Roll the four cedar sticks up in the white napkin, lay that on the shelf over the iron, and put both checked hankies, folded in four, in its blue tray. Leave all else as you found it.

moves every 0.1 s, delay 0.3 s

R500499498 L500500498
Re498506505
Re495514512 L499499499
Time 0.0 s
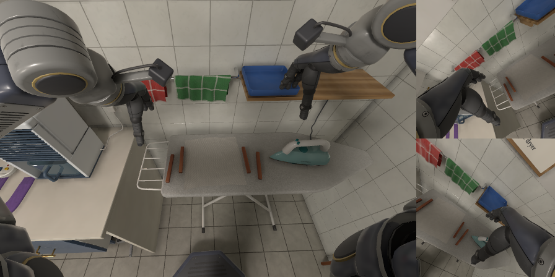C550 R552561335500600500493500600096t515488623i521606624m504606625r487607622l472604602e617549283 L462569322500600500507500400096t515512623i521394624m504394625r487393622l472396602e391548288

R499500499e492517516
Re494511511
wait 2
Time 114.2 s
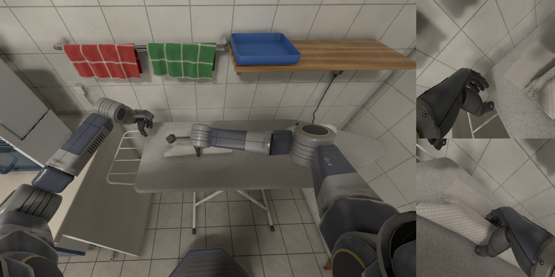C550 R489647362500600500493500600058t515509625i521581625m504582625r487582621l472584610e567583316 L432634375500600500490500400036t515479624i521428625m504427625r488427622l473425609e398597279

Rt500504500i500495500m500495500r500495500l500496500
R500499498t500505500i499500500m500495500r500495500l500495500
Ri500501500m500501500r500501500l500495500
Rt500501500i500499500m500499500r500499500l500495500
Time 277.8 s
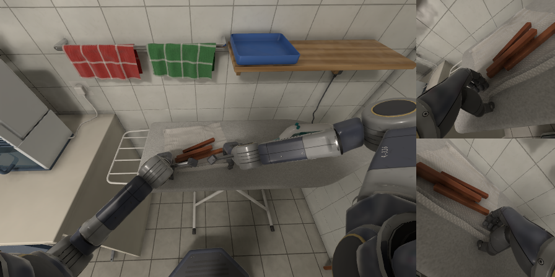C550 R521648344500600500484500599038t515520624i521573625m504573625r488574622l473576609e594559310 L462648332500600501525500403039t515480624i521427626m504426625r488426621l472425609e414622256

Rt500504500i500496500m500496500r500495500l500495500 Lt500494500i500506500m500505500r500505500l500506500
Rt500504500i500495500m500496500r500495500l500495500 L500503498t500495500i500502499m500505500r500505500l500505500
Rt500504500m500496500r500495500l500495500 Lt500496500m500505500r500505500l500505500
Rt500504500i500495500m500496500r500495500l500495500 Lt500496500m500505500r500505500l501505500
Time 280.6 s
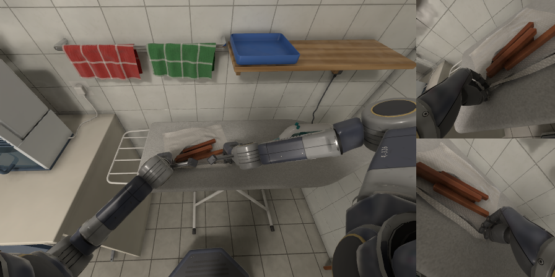C550 R521648344500600500484500599000t514558620i523550624m504543623r488547622l473549609e594559310 L462648332500600500525500403000t517447621i521434625m505460622r487447622l472445609e414622256

hold
hold
R501501500
hold
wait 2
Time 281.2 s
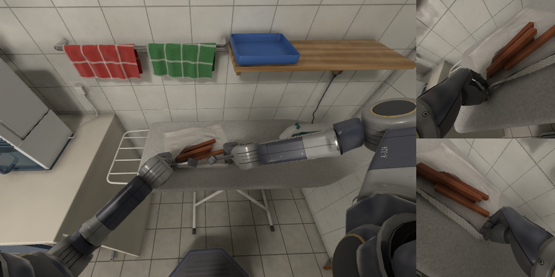C550 R520648344500600500483500599000t512558619i520551625m504540621r488547622l473549609e594559310 L462648332500600500525500403000t517446621i521434625m505460622r487447622l472445609e414623256

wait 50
Rm500500501
hold
hold
hold
hold
hold
hold
hold
hold
hold
hold
hold
hold
hold
hold
hold
hold
R501498500 L500499500
R501494500 L500495500
R500490501i500487494 L500491500t501483491
R500489500 L500489500
R500490499 L500490500
R500491499 L499492499
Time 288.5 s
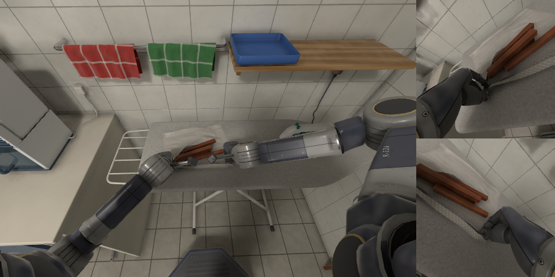C550 R521647344500600500484500599000t512558619i520551625m504540621r488547622l473549609e594558309 L462647332500600500525500403000t517445621i521433625m505460622r487447622l472445609e414622256

Rt503495502i500498499m500508503r500504500l500502500 L500495499
Rt502492502i501499501m499509503l500504500
Rt501490502i501500501m499510503
Rt500488503i500501501
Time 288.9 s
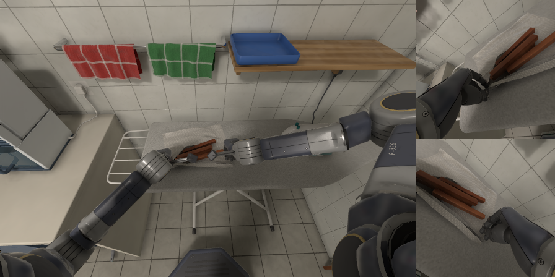C550 R521643345500600500484500599000t513558619i521550624m504540621r488547622l473549609e594554309 L462643333500600500525500403000t517445621i521432625m505460622r487447622l472445609e413622259

Rt499490502i500501500m498510504
R499499499i501501500
Rt498484504i502507502m497514506r499505500l499505501 L499499501500501500500
R498498499501499500500t498473504i502516504m497526507r499515501l499512501 L499498502500502500500
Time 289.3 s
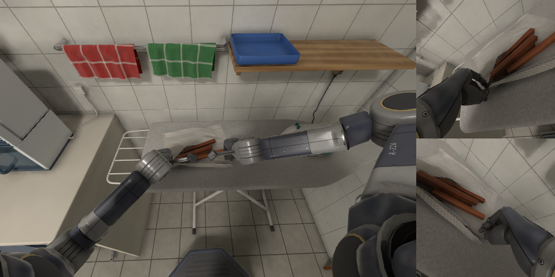C550 R521643345500600500484500599000t514556618i523551626m505541619r488551622l473553609e594554309 L462643333500600500525500403000t517445621i521432625m505460622r487447622l472445609e413621259

R497498499t497465504i502523504m497530507r500519501l499515500 L500497502501503500500
R497498498501499501500t496466504m497528507r501513499l500515499 L500496503501503500500
R497498498501498501500t499484501i500510501m500513501r501509499l500510499 L500496503500503500500
R496497498i499507500l501507499 L500496503500504500500
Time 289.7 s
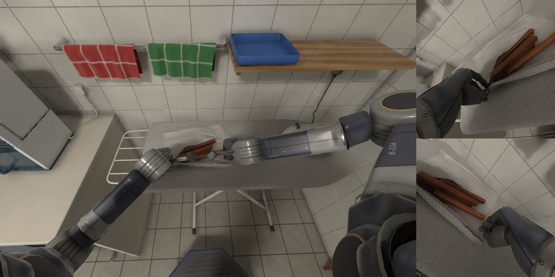C550 R520642345500600501483499599000t515544619i525561628m503553622r487561622l472561610e594554309 L462642333500600500523500403000t517445621i521432625m505460622r487447622l472445609e413621259

R496497498501499500500t501499501i498505499m501502500r500503500 L500496503500504500500
R496498498501498500500t501500501i498502498m501500500 L499496504500504500500
R496498498t501501501i498501498 L500496504500504500500
R496497498501499500500t501501501i499498498m501500500 L500496503500503500500
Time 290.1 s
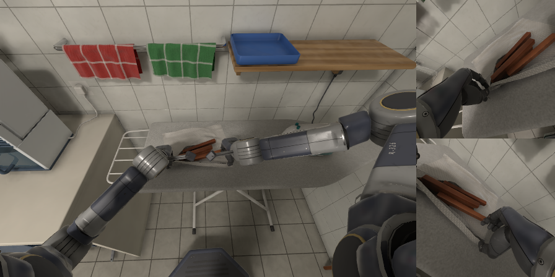C550 R518641344499600502481498598040t512519622i525575629m502574625r488573622l472575609e594554309 L462641335500600500518500402000t517445621i521432625m505460622r487447622l472445609e412620261

R496497498501498500500t501501501i499497498 L500497503500503500500
R497498499 L500497503500503500500
R498498499t502500501i499499499 L499497502501503500500
R498498499501499500500 L500497501501503500500
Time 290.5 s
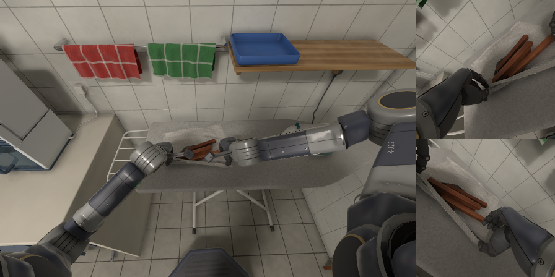C550 R517641344499600503479497598039t513520623i522575627m503573625r488573622l473576609e593554310 L462639337500600500512500401000t517445621i521432625m505460622r487447622l472445609e411618263

L500498501
hold
hold
hold
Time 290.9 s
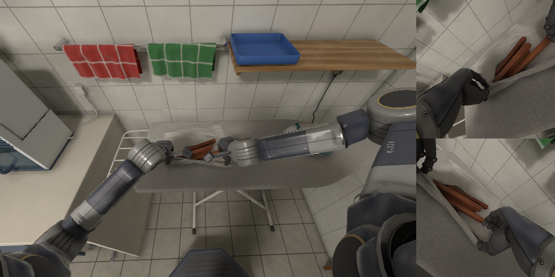C550 R516640344499600504477496597038t515520624i521573626m504573625r488573622l473576609e593553310 L462638339500600501508501400000t517445621i521432625m505460622r487447622l472445609e410618263

R493500497500499500500 L500499498500504500500e495496501
R487500496501497500500 L500499498500507500500
R485500496502496501500 L499500499500508500500
R486500497502496501500 L500500499500509500500
R488501497501497500500 L500499499500509500500
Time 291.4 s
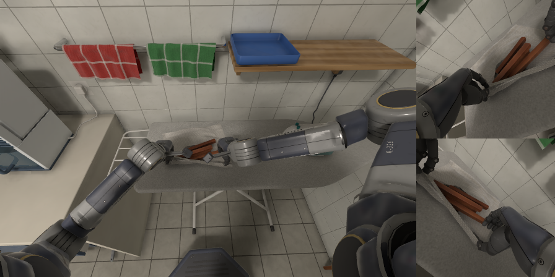C550 R514640343499600504476496597038t515520624i521573625m504573625r488573622l473576609e591554310 L462638339500600500505500400000t517445621i521432625m505460622r487447622l472445609e408617264

R489501497501497500500 L500499499500508500500
R490502497501496501500 L500500499500508499500
R492502497502496501500 L500500499500509499500
R494502498502496500500 L500499499500509500500
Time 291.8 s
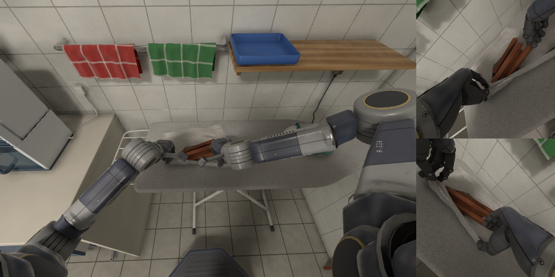C550 R509640342498600506471494595038t515520624i521573625m504573625r488573622l473576609e588556313 L462638339500600500492500400000t517445621i521432625m505460622r487447622l472445609e406616262

R495502498501497500500 L501499499500508500500
R497503498
R498504499
R498504499
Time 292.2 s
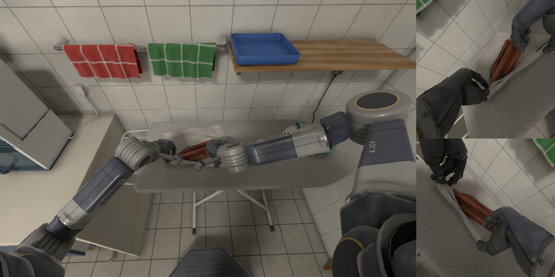C550 R505641342497600508465492593038t515520624i521573625m504573625r488573622l473576609e586557314 L462638339500600500479500402000t517445621i521432625m505460622r487447622l472445609e404614261

R498504499
R498505499
R499506498
R500507499
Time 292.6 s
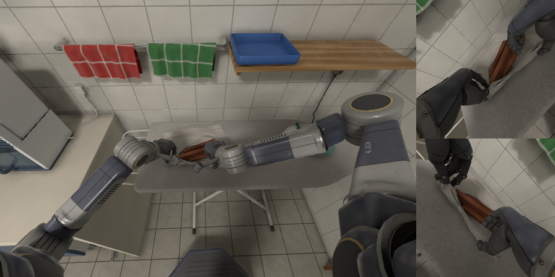C550 R503643342497600508464491593038t515520624i521573625m504573625r488573622l473576609e585559314 L462638339500600500475500403000t517445621i521432625m505460622r487447622l472445609e403614261

R500506500
R500503499
Rm501500500
R500500499500499500500
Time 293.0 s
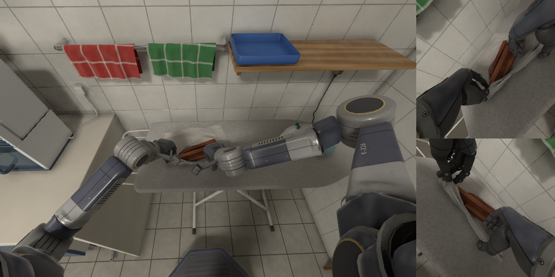C550 R503646342497600508464491593038t515520624i521573625m504573625r488573622l473576609e584561315 L462638339500600500475500403000t517445621i521432625m505460622r487447622l472445609e403614261

hold
hold
hold
R500500500t500503500i500495500m500496500r500496500l500495500
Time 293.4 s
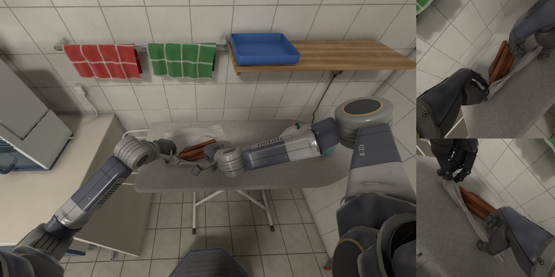C550 R502647341497600508463491593038t515520624i521573625m504573625r488573622l473576609e584562315 L462638339500600500475500403000t517445621i521432625m505460622r487447622l472445609e403614261

R500500502t500504500r500495500l500494500
R501500503t500504500i500495500m499496500r500495500l500494500
R501501503t500504500i500497500m499496500r500496500
R501501503t500503500
R502501502t499500500m500501501
